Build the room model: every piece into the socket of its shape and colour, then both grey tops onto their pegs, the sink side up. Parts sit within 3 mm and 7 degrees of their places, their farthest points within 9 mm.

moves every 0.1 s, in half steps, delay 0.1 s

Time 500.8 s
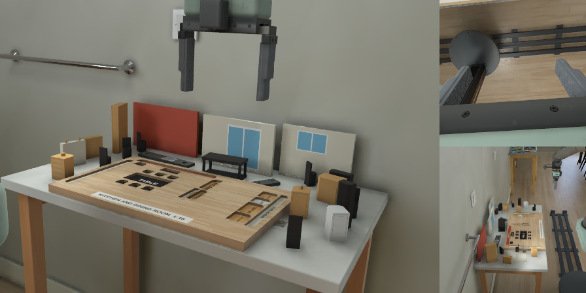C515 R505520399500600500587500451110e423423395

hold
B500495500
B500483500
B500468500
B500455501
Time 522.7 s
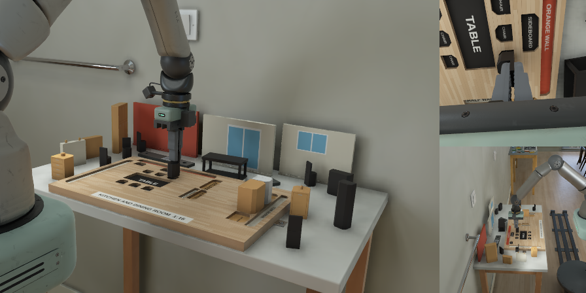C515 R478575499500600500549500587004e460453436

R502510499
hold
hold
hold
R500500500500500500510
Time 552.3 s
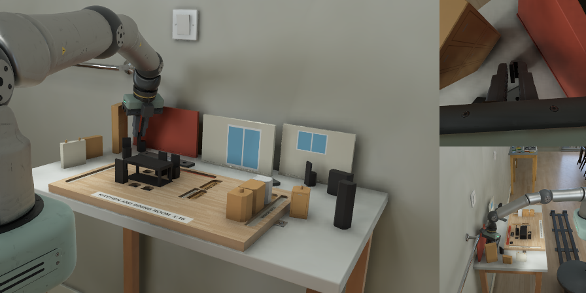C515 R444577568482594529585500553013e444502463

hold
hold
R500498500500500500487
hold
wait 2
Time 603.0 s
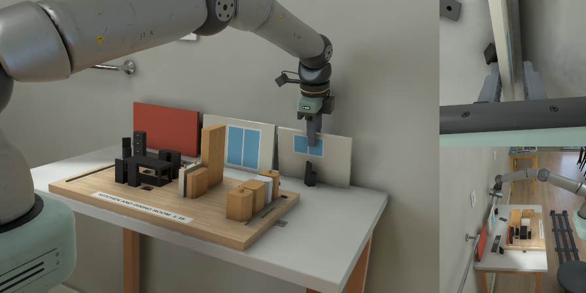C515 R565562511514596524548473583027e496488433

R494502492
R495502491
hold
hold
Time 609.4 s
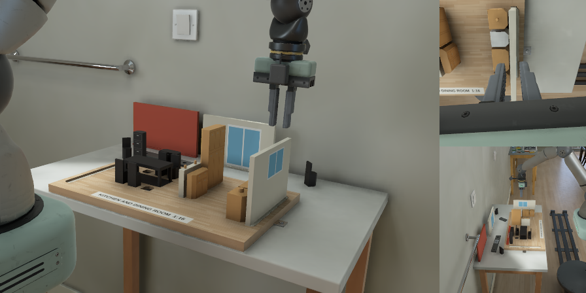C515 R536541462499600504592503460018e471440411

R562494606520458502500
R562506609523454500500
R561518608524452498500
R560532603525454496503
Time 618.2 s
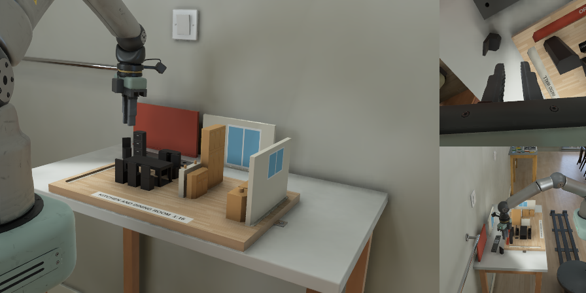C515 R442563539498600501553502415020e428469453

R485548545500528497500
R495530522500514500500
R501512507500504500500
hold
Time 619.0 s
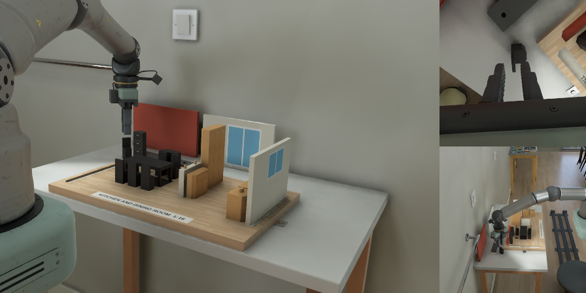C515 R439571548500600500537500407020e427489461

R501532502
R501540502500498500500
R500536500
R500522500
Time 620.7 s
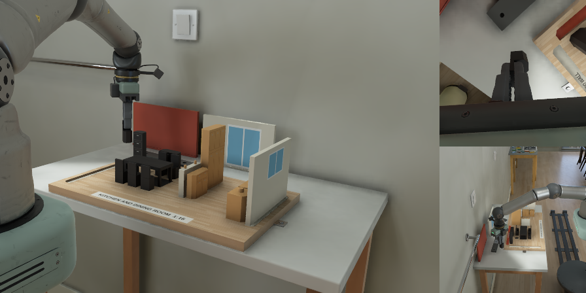C515 R440564546499600500536501407004e427485460

R532396447500536500500
R545422425500548500500
R554450408498556501500
R560478398498558501500
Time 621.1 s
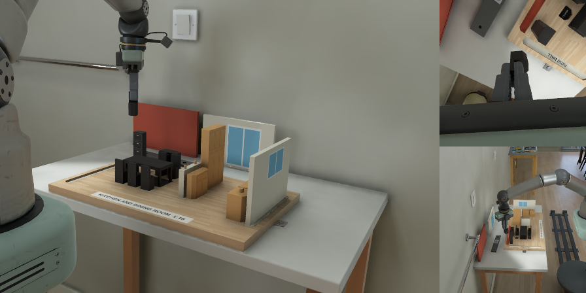C515 R448543532500600501506501400004e425463450

R560506398497558500500
R551548413497556500500
R538586436500548500500
R524610460500534500500
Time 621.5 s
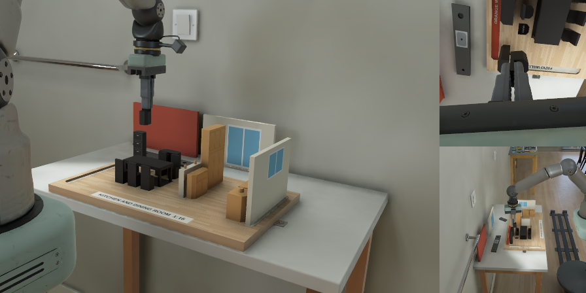C515 R460549512499600500464500407004e425450439

R512614480499520498500
R505594493499510498500
R500566500
R500532500
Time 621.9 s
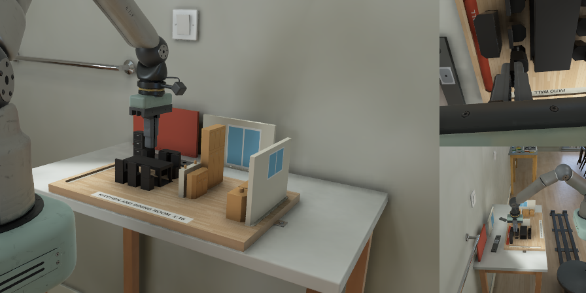C515 R463571508500600500451500413004e426457445

R498510501
hold
hold
R502504499
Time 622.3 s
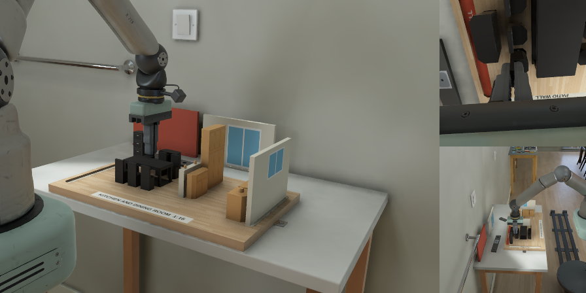C515 R462574508500600500451500413004e426459447

R500508497
R500514497e494508505
R500516500
R498512501
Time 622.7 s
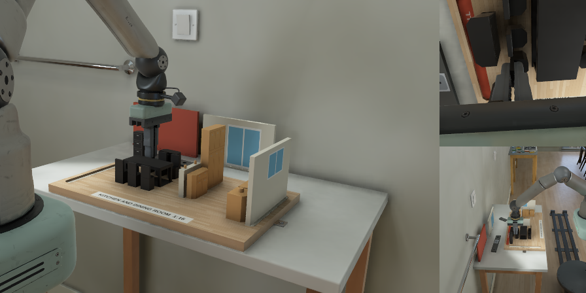C515 R463576508500600500451500413004e426460448

hold
R500502500
hold
R500502500500500500510
R500502500500500500509
hold
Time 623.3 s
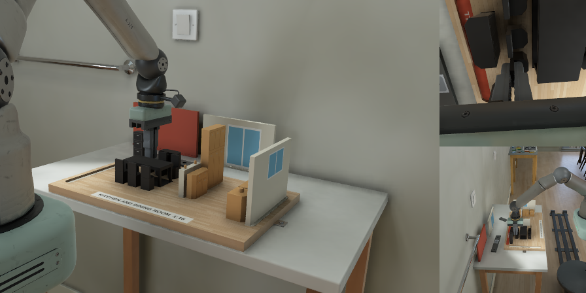C515 R463577508500600500451500413011e426461448

hold
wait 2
R500466500
R505430503
R528408513502500499500
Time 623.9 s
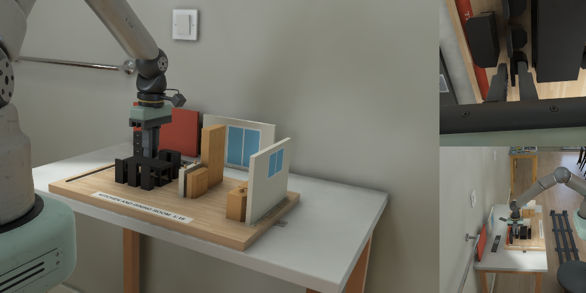C515 R463574508500600500451500413013e426460447

R556406525503500497508
R587426538506500498500
R607452547507500497522
R618476554508502494500
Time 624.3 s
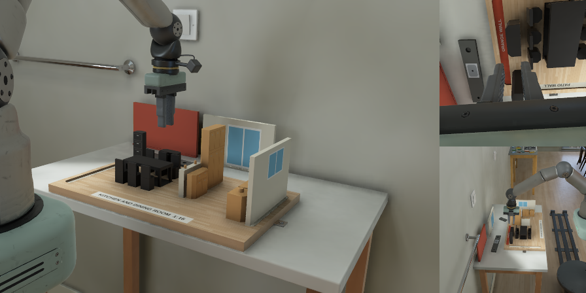C515 R474555513501600503451503413021e431455444

R618488554511502494513
R619494553509500495500
R618498551507500497503
R593504543507500497500
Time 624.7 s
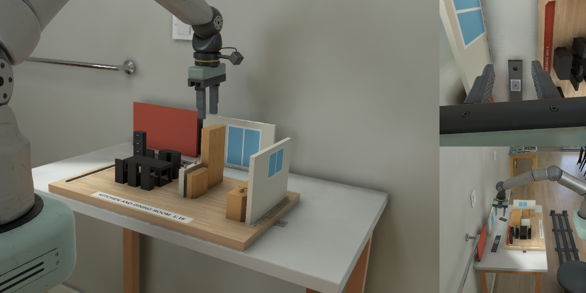C515 R500551525505599509451510414048e447466450

R564506528
R531504516
hold
hold
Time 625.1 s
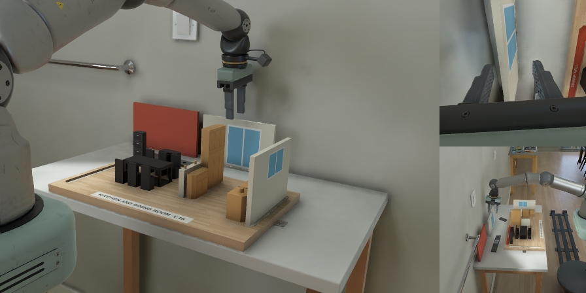C515 R516552532506599512451513414051e459479453

hold
R501522502500502500500
R502542506500504500500
R503548507
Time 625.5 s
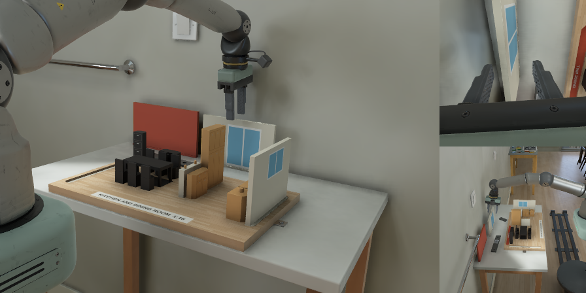C515 R516553532506599512451514414051e459480453

R501540504502500499486
R500524500
R497510497500500500482
R499500496
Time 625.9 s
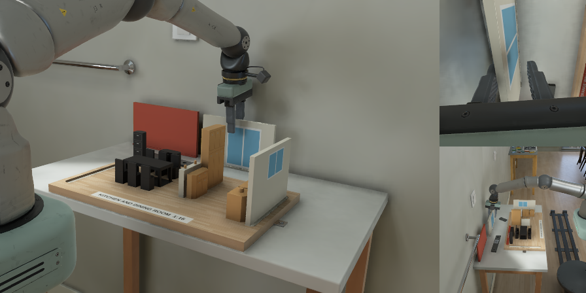C515 R516562533507599513450514415037e460483454

R498500494500500500488
hold
R497500497
hold
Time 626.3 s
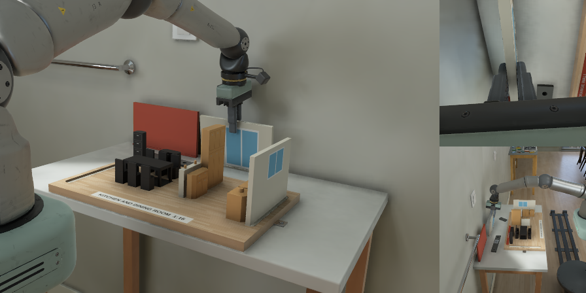C515 R516562532507599512450514415010e459482454

R499498498499500498495
R500500500499500498490
R502500499500500500500
hold
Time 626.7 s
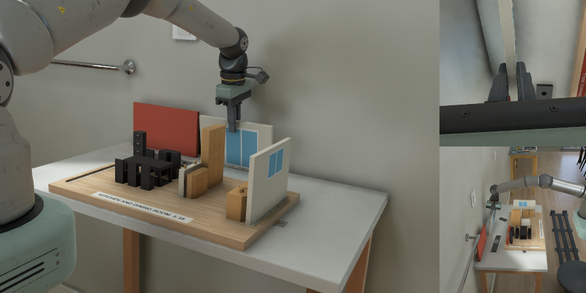C515 R515562532507599512450514415010e459482454

hold
hold
R497470500
R493438498
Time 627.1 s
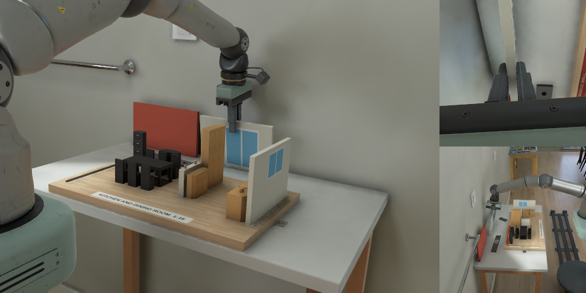C515 R515562532507599512450514415010e459482454

R479408493
R462396487499494498500
R439398482496476498500
R422414476492460499500e446430471
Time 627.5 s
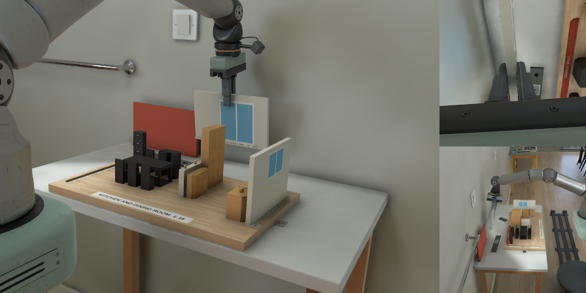C515 R509541529507599512454514412010e454471451

R408434471492446499500e440430466
R397448467490434498500
R390462462489426499500
R386474463487422500500
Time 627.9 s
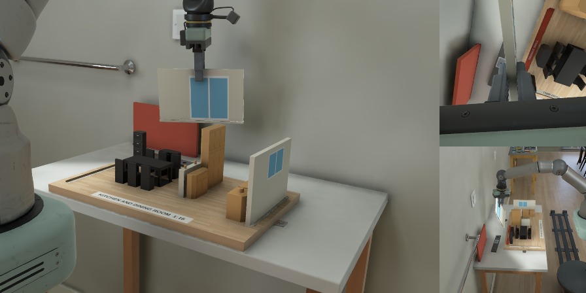C515 R488528523505600508496508400010e442455443

R385482462488420502500
R383486463490420503500
R383490463491424505500
R383494463493430503500
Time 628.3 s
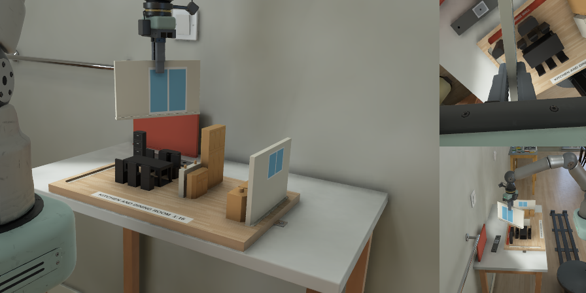C515 R462524514501600501554501416010e432443433

R386502463494438505500
R392516464494448505500
R416550472497466503500
R445582483498484501500
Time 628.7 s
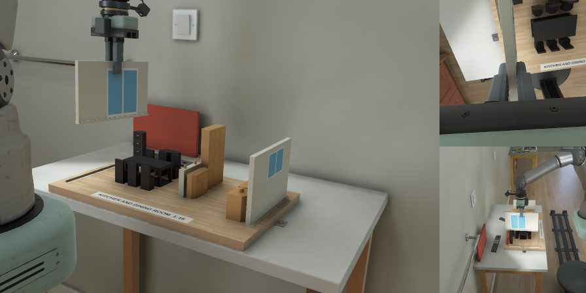C515 R438527506499600497585500447010e426437425

R474606493498494501500
R494610499
R500588500
R502560499
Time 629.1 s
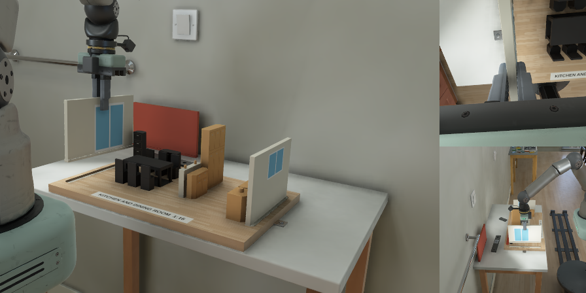C515 R433549505498600496587500451010e424441430

R502528499
hold
R500498500
hold
R500500500
R500504500
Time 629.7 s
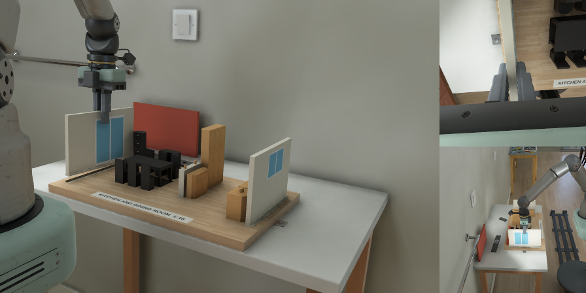C515 R433555505498600496587500451010e424444434

R500510500
R500512500
R500512500
R501508504
